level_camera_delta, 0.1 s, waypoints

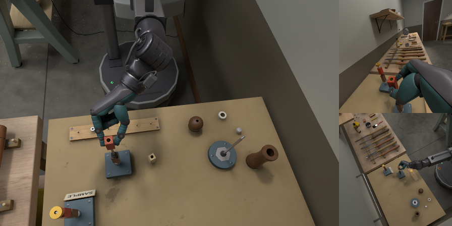R -86 503 169, 9 67 -74, -99 0 -12, 0, tips 15 35 121, 15 65 123, 7 33 70, -8 29 64, -17 31 56. Base. Camera 1616, 10 89 44, 99 -11 0

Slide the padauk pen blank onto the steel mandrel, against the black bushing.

R500506500500499500501t500507497i501493498m500500501r500500499l500500501 B499500500
